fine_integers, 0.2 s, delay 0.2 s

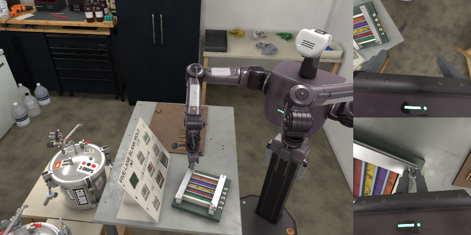R 481 -299 81, 0 0 -100, -67 -74 0, 14. L 511 122 404, 0 0 -100, 0 100 0, 110. Base. Camera 1259 277 1162, -59 -51 -62, -65 76 -1
48129,-29904,8137,29274,-11353,17,1403,51138,12210,40428,-3,-31403,-33,11000,0,0,0

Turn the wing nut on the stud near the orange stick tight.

48168,-29902,8140,29310,-11290,39,2603,51136,12233,40421,-2,-31411,-12,11000,7,-4,-2
